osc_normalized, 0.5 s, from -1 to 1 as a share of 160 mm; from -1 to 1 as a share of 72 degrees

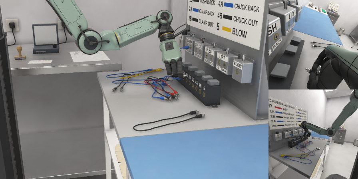R 651 -38 81, 26 3 -97, -25 -96 -10, 0, tips 23 41 129, 25 66 130, 8 54 76, -13 52 67. Base. Camera 219 -1326 477, 17 93 -32, 98 -18 -1

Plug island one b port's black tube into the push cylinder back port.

[0.237, -0.143, 0.447, 0.147, -0.026, 0.136, 1.00, 0.002, 0.017, 0.000, -0.001, -0.006, 0.002, 0.000, 0.000, 0.000, 0.000, 0.000, 0.000, 0.000, 0.000, 0.000]
